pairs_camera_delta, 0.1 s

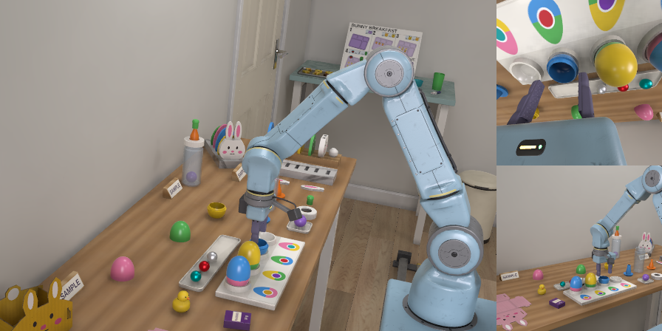R 17 166 1525, -9 93 34, -29 31 -91, 57. Base. Camera 750, 10 -93 -34

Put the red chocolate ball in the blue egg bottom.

position x=-6 y=-35 z=-20 rotation rx=-0.9 ry=+1.3 rz=-2.4 grip=-23 | base forward=+0 left=+0 turn_left=+0.0
